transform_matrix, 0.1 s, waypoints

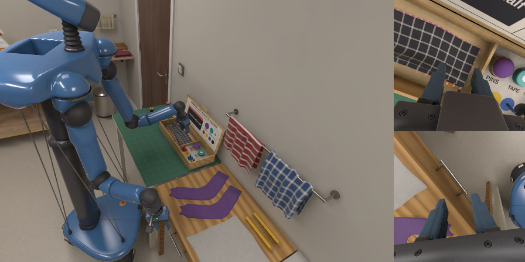R 439 -410 92, 26 0 -97, -97 1 -26, 40. L 542 314 118, 23 19 -96, 66 -75 1, 44. Base. Camera 468 -1004 1108, 9 79 -60, 99 -4 10
right matrix: -0.007 -0.966 0.260 0.439 -1.000 0.008 0.001 -0.410 -0.003 -0.260 -0.966 0.092; gripper: 0.040
left matrix: 0.713 0.663 0.229 0.542 0.636 -0.748 0.187 0.314 0.296 0.012 -0.955 0.118; gripper: 0.044
base: 0.000 0.000 0.000

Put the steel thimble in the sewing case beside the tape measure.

right matrix: -0.008 -0.966 0.260 0.440 -1.000 0.008 0.000 -0.410 -0.002 -0.260 -0.966 0.092
left matrix: 0.817 0.508 0.274 0.495 0.485 -0.862 0.150 0.386 0.312 0.010 -0.950 0.118; gripper: 0.041
base: 0.000 0.001 0.000
